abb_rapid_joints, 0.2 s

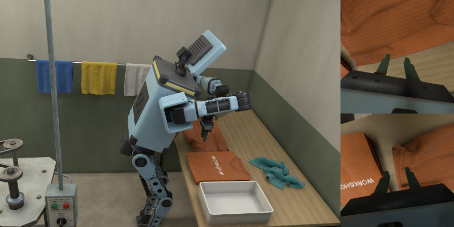R joints 128 9 -123 129 -94 56 -64, 278 -39 903, -1 0 -100, -1 100 0, 43. L joints 89 43 -75 116 77 -96 38, 428 179 935, 0 -2 -100, 53 85 -1, 39. Torso joints 460. Base. Camera -315 -1685 1981, 19 86 -47, 98 -15 11
T_ROB_R: MoveAbsJ [127.8,8.9,-122.5,129.3,-93.7,56.1,-64.3], vmax, fine, tool0;
T_ROB_R: g_MoveTo 43.0;
T_ROB_L: MoveAbsJ [89.1,43.1,-74.6,115.6,76.9,-96.3,37.9], vmax, fine, tool0;
T_ROB_L: g_MoveTo 38.6;
Set_torso [459.6];
Set_base [0.0,0.0,0.0];

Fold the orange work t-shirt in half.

T_ROB_R: MoveAbsJ [127.3,7.9,-122.3,129.2,-94.2,56.2,-63.2], vmax, fine, tool0;
T_ROB_L: MoveAbsJ [89.1,36.9,-74.6,111.6,75.4,-96.9,45.8], vmax, fine, tool0;
Set_base [0.1,-0.1,0.0];
